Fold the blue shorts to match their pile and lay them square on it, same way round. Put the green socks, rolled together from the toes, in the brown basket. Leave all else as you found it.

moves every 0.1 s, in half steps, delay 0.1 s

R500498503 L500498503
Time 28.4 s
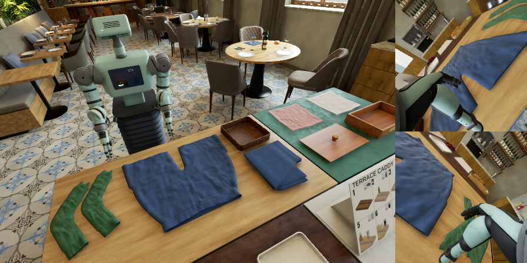C538 R365677441500600500532500405081t513490603i518589604m503590605e326678511 L440680485500600500468500595081t513510603i518411604m503410605e419680563

L511490501500498500500e509500493
L530480499500494500500e525502480
R500496500 L542472498499492498500e540502474
L549468498499490498500e550500474
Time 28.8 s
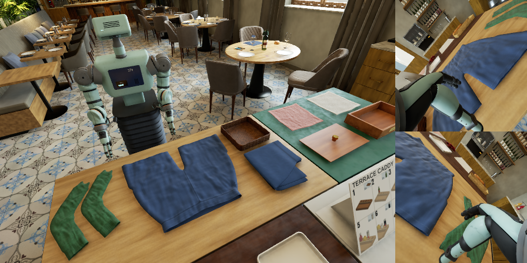C538 R365677441500600500532500405081t513490603i518589604m503590605e326678511 L444677484500600500465500594081t513510603i518411604m503410605e421680561

L553466497497488500500e558496473
L554466498497488500500e560494473
L557468499500488500500e563492474
L560466496499488498500e567488476
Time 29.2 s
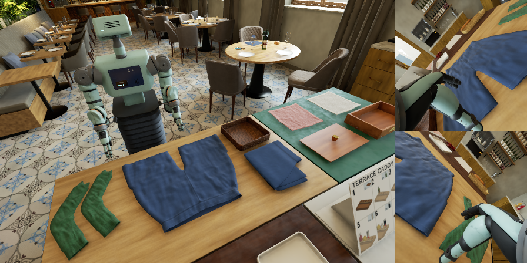C538 R365677441500600500532500405081t513490603i518589604m503590605e326678510 L456671483500600499457501591081t513510603i518411604m503410605e433680555

L563466496499488498500e571484480
L566468497499488498500e576480484
L568468496499486498500e567478486
L570470496499486498500
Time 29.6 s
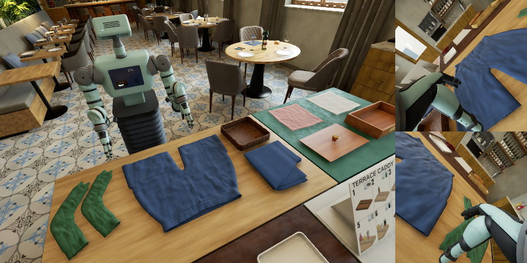C538 R365677441500600500532500405081t513490603i518589604m503590605e326678511 L473663482501600498448502585081t513510603i518411604m503410605e452675549

L570472496499486498500
L570476496499486498500
L573480493498486497500
L575482495498484497500
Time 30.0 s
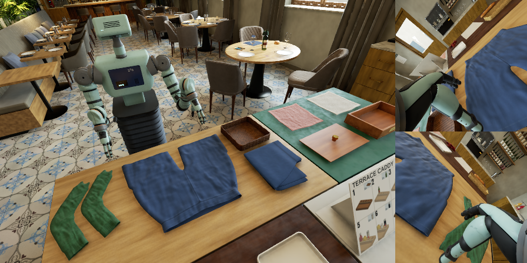C538 R365677441500600500532500405081t513490603i518589604m503590605e326678511 L489659480502600498439503579081t513510603i518411604m503410605e460671545

L575484495499484498500
L575486495499486498500
L576488494499484498500
L575488495499484498500
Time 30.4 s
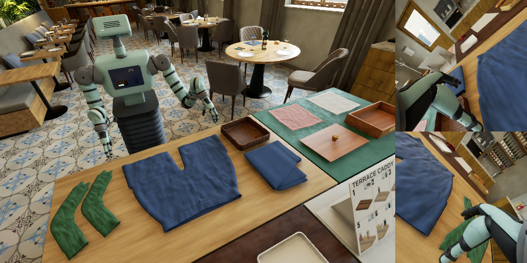C538 R365677441500600500532500405081t513490603i518589604m503590605e326678511 L507656479502600498430503572081t513510603i518411604m503410605e469665544

L573488493499484498500
L573490493499486498500
L573490493499486496500
L572490495499486496500
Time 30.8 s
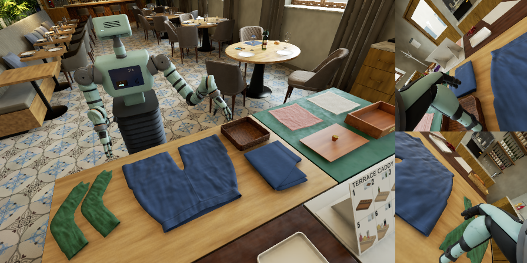C538 R365677441500600500532500405081t513490603i518589604m503590605e326678511 L522655477502600498423503564081t513510603i518411604m503410605e475660543

L569490494499486498500
L566492494499486498500
L565494492499486498500
L563494494500488497500
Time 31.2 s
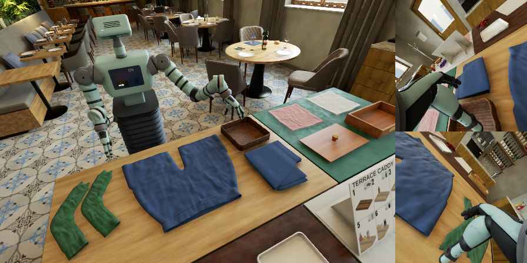C538 R365677441500600500532500405081t513490603i518589604m503590605e326678511 L538654475503600498417504556081t513510603i518411604m503410605e483653541

L559494495500488497500
L556496494499488496500
L552496495498490497500
L549496495499492498500
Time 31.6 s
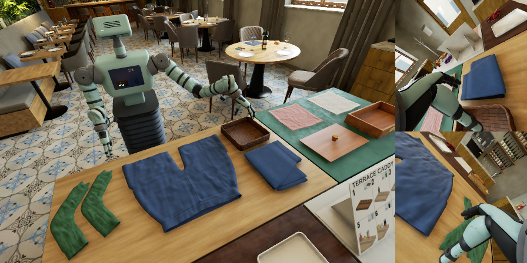C538 R365677441500600500532500405081t513490603i518589604m503590605e326678511 L552653474504600498412504548081t513510603i518411604m503410605e488644538

L533496497500494497500
L512496499
hold
hold
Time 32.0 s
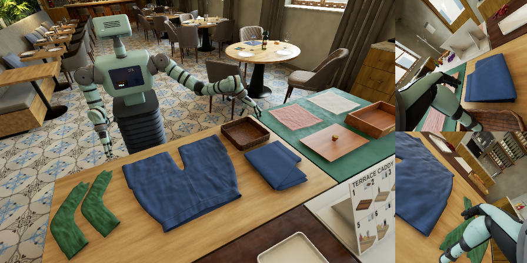C538 R365677441500600500532500405081t513490603i518589604m503590605e326678511 L558653473505600498411505545081t513510603i518411604m503410605e491639537

L496496501500500500500
hold
B501500498
B508501489
B520503473
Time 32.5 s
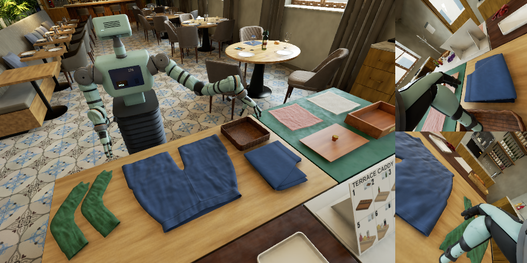C538 R365677441500600500532500405081t513490603i518589604m503590605e326678511 L558653473504600498411505545081t513510603i518411604m503410605e491639536

B533504456
L503506488 B541504444
B546504439
B545504440
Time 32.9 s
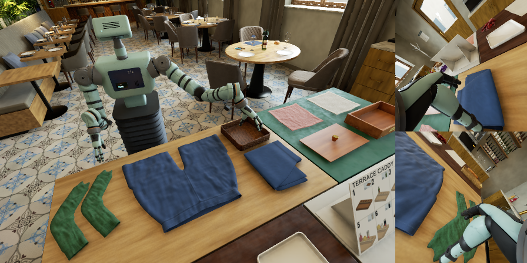C538 R356676431500600500520500402081t513490603i518589604m503590605e325678504 L551653440504600497417505555081t513510603i518411604m503410605e492639510

B538503447
B528503461
B516502478
hold
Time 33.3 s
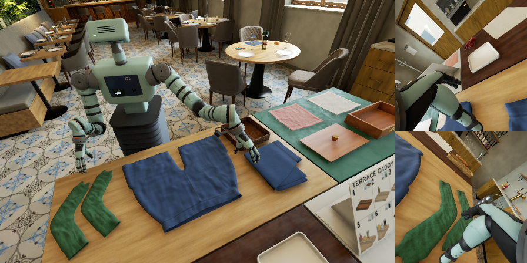C538 R342677417500600501503501400081t513490603i518589604m503590605e324678497 L535654393504600497427505568081t513510603i518411604m503410605e489640474

hold
hold
hold
hold
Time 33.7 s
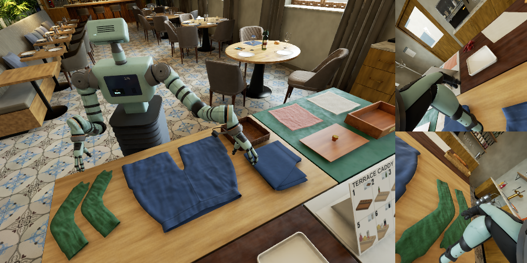C538 R341676419500600500503500400081t513490603i518589604m503590605e324678496 L535653394504600496427505569081t513510603i518411604m503410605e489639473

hold
hold
hold
hold
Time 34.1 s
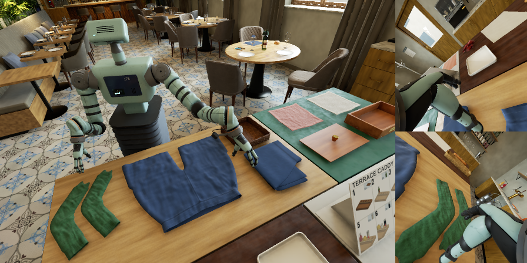C538 R341677417500600500503500400081t513490603i518589604m503590605e324678496 L535654393504600497427505569081t513510603i518411604m503410605e489639473

hold
R497504500e482504494 L497502500
R497518500e449514484 L497516500e491522489
R498534501e426526477 L497534500e485546484
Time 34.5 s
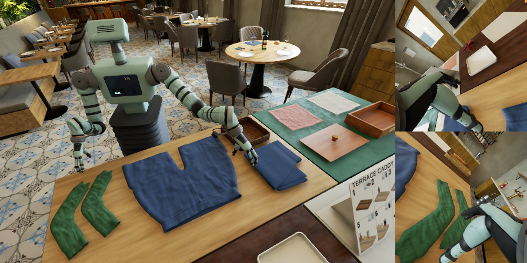C538 R341677418500600500503500400081t513490603i518589604m503590605e322678496 L535654393504600496427505569081t513510603i518411604m503410605e489639473

R498546501502500499500e425532475 L496546501e485558484
R498552501e451536485 L497550502502500499500e486560485
R498542501e484542492 L500540503e489554486
R498534504e501546494 L500534503e489552483
